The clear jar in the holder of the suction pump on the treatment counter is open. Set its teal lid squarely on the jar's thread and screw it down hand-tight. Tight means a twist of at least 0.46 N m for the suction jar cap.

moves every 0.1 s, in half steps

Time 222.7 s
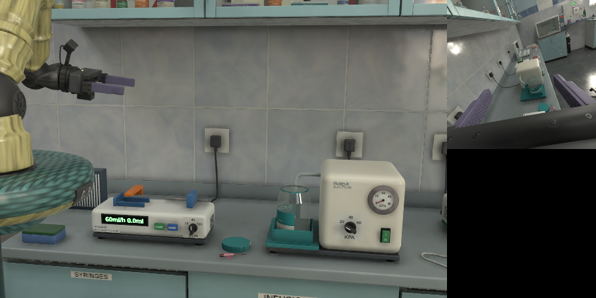C511 R444514553599513497495511401110e405443513

hold
R513510500507498508500
R534528498520494523496
R560546495533490539500
R578558494538490551500
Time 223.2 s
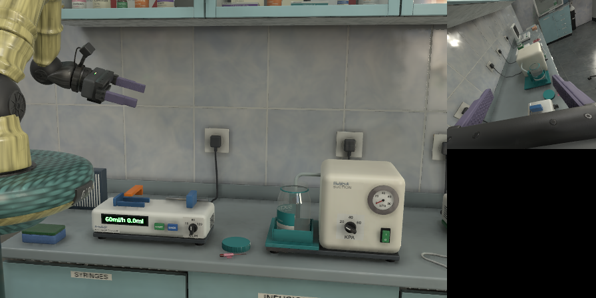C511 R453521553594533506496527404106e410439508

R584564495540494556500
R581566496538498557496
R580566493532500554500
R581564491528504555497
R579562490521508554500
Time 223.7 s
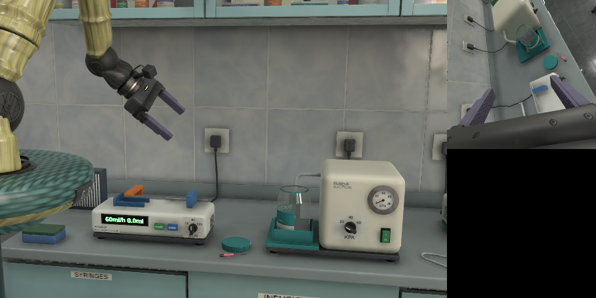C511 R476539551568570521475549416099e429433495

R581562491518510552500
R577564491511510547500
R575568491508512545495
R571574489502514543500
R567578489499516541500
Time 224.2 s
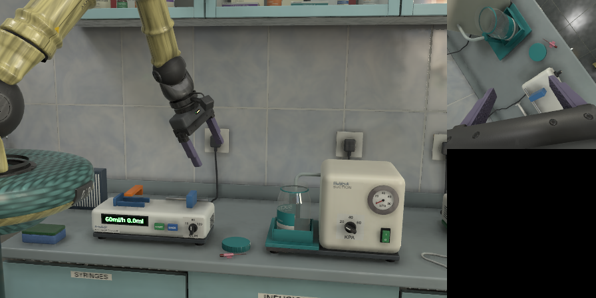C511 R496557548537591521447539425094e452442491

R558584489493516539500
R549588490490516535496
R539594492489514533500
R530598492487514529500
R524602491484514526500
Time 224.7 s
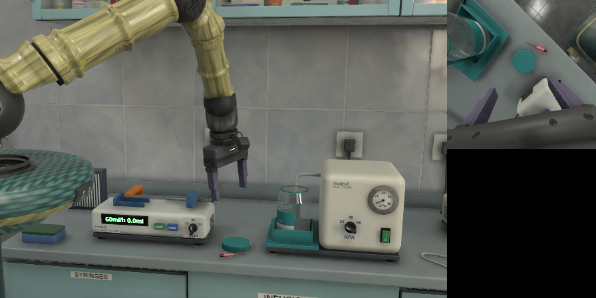C511 R508582546509599507428512432090e481468487

R517602492484514521496
R509592495489510515500e534596518
R503576497494504508500
R501548498499502502500
R500520500
